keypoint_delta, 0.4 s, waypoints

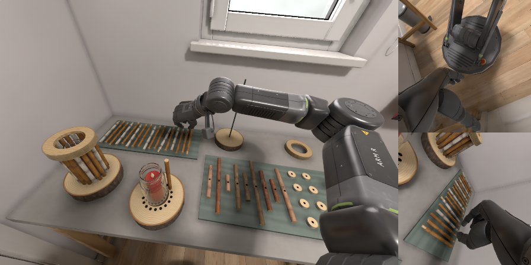R -29 343 430, 5 89 45, -99 -1 13, 6, tips 15 32 124, 15 62 125, 7 43 74, -10 40 66, -22 39 60. L -298 631 -65, -48 88 -4, -88 -48 2, 96, tips 15 12 123, 21 -106 124, 4 -106 125, -13 -107 122, -28 -104 102. Base. Head -24 32. Camera 1271, 4 65 76, 100 -7 0

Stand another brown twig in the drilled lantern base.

R516597587513481530504482533t500500500i500499500m500500500r500500500l500500500 L500500500 B500500500
